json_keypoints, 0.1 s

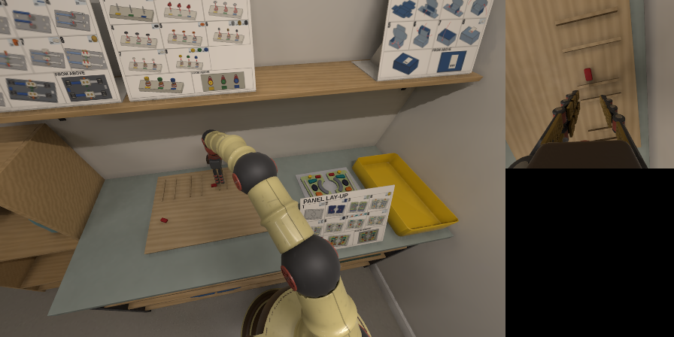R 618 505 92, 0 -1 -100, 98 22 0, 44. Base. Camera 55 214 903, 63 12 -77, 19 -98 0
{"arm": {"points": [617.9, 505.7, 212.3, 586.8, 497.6, 92.4, 649.0, 511.7, 92.3]}, "base": [0.0, 0.0, 0.000]}

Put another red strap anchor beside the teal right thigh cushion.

{"arm": {"points": [601.9, 555.2, 202.1, 571.4, 544.9, 82.2, 631.8, 565.0, 82.1]}}
